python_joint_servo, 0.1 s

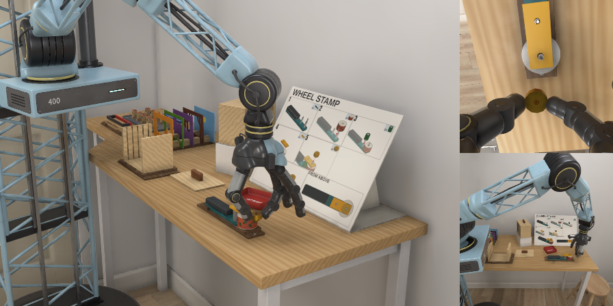R joints 17 58 36 86 -40 50 -36, 811 77 73, -2 0 -100, 35 94 -1, 22, tips 0 -24 175, 30 95 176, 0 21 177, -30 95 176. Torso joints 611. Base. Camera 1678 -856 609, -68 67 -30, 70 71 0
arm.servo_j([0.292, 1.013, 0.624, 1.503, -0.704, 0.878, -0.629])
arm.gripper.move(0.022)
arm.move_thumb(0.000, -0.024, 0.175)
arm.move_index(0.030, 0.095, 0.176)
arm.move_middle(0.000, 0.021, 0.177)
arm.move_ring(-0.030, 0.095, 0.176)
torso.move(0.611)
base.move(0.000, 0.000, 0.000)

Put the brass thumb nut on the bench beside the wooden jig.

arm.servo_j([0.243, 1.048, 0.542, 1.435, -0.644, 0.851, -0.399])
arm.gripper.move(0.008)
arm.move_thumb(0.000, -0.018, 0.174)
arm.move_middle(0.000, 0.011, 0.174)
